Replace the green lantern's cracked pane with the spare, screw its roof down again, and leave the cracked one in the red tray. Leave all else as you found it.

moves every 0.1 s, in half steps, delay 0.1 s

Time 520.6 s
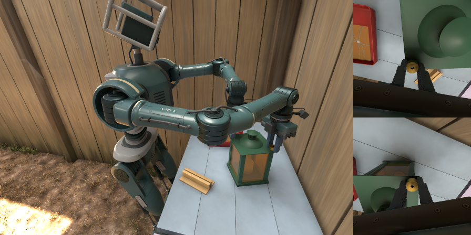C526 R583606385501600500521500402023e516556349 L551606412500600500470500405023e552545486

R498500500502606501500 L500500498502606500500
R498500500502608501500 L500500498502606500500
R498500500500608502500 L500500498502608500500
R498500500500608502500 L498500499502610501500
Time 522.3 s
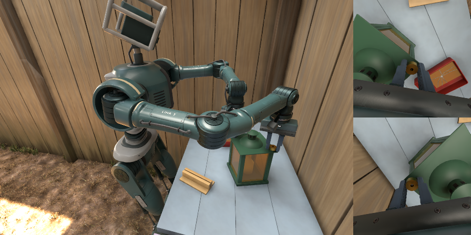C526 R583606385500600500413500549024e516560350 L551606412500600500449500586024e552547486

R500500500500556500500 L500500500500556500500
R500500500500544500500 L502500500500544500500e500492498
hold
hold
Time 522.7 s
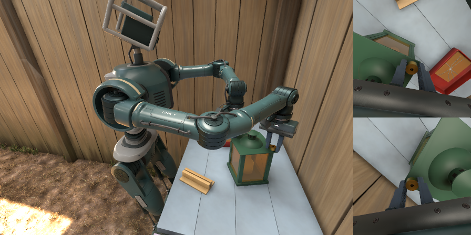C526 R583606385500600499429501571025e516560350 L551606412500600500474500597025e552547486

hold
R500500500502502501517 L501500498500500500517
hold
R500500500500500500500
hold
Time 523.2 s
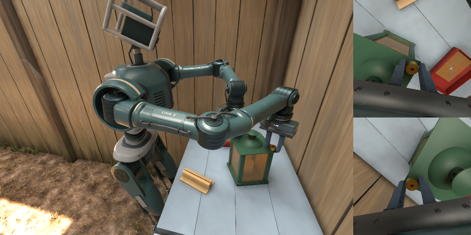C526 R583606385500600500430500571030e516560350 L551606412500600500474500597029e552546486

hold
hold
L500484500
L500458500
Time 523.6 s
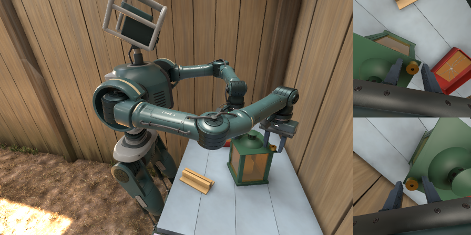C526 R583606385500600500429500571042e516560350 L551606411500600500474500597042e552546486

L505432503497492497500
L513418511496478493500
R500484500 L523422517491464488518
R500456500 L530446522486452483500
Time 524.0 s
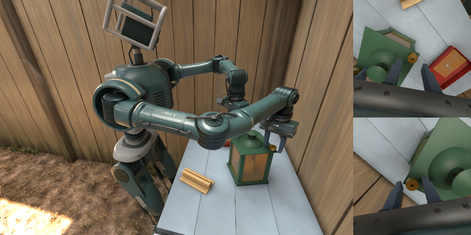C526 R583606385500600500429500571042e516560350 L553594412503600498467502594042e551540488

R497432503499490496524 L535466525483444481500
R489424507500472492500 L537472526481442482500
R485440508499454488500 L537474524478444485500
R481470508496444484500 L537476524476444485500
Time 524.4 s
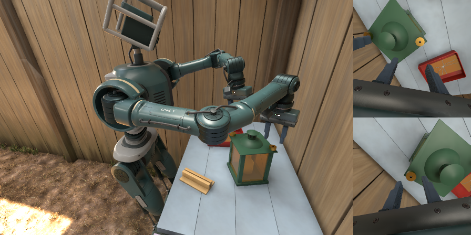C526 R582594386503600500423503564042e516555349 L560584418518598491435519574060e550535497

R478492511496438482500 L539480528474444486500
R478498511493438481500 L539484528470446487500
R478496513492438481500 L539488528469448489500
R478494513490438482500 L540492530467448489500
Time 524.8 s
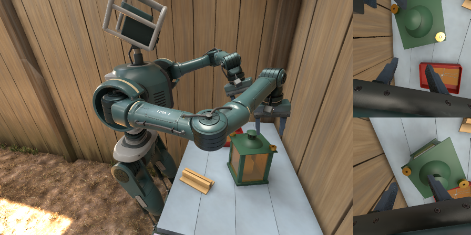C526 R578590388516599501404515525066e512554341 L568580423533593482415537537060e548535507

R478496511487438480500 L540494532465448492500
R478496511485438481500 L540496532463450492500e484514547
R478494511481440482500 L537498526468458493500
R478494513479442480500 L527500520474468494500
